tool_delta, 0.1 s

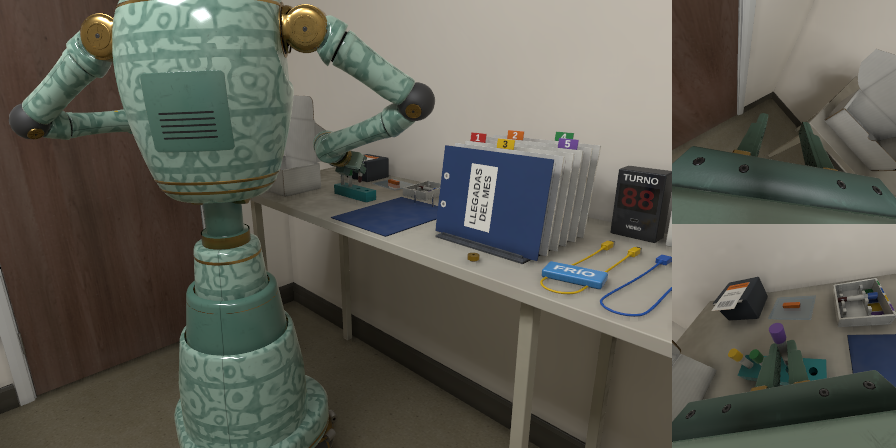R 60 342 1554, 45 49 74, 83 8 -55, 11. L -547 274 1686, 29 58 76, 96 -17 -23, 45. Base. Camera 437, -1 32 95, 100 5 0

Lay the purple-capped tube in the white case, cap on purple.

R517513501482486531489 B500500500
